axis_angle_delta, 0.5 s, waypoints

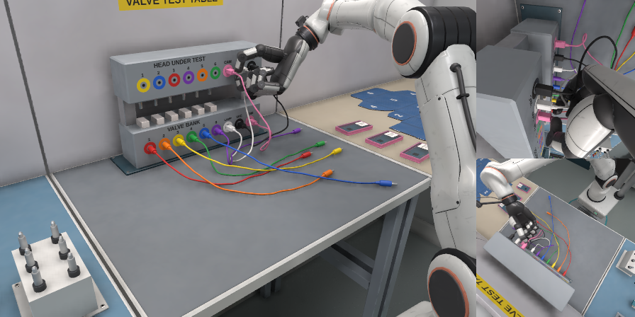R 763 -17 1061, 39 92 -5, -11 -1 -99, 0, tips 22 52 153, 27 79 155, 9 61 100, -13 57 87, -30 56 79. Base. Camera -83 460 1312, 77 -45 -45, -50 -87 1

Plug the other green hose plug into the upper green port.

position: -6.0 -1.0 2.2; rotation: -0.64 -0.42 0.65 1.0; gripper: 1.2; thumb: 0.2 -0.9 0.2; index: -0.2 1.2 0.2; middle: 0.0 0.1 0.6; ring: 0.0 0.0 0.7; little: -0.1 -0.1 0.5
